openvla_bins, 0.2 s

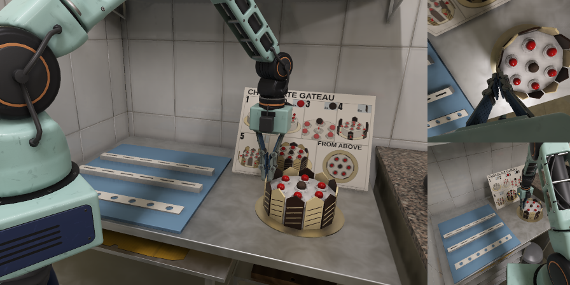R 144 82 851, 0 95 32, 91 13 -38, 3. Base. Camera 1251, 2 -94 -33

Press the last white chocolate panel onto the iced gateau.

130 129 127 128 128 128 0 128 128 128
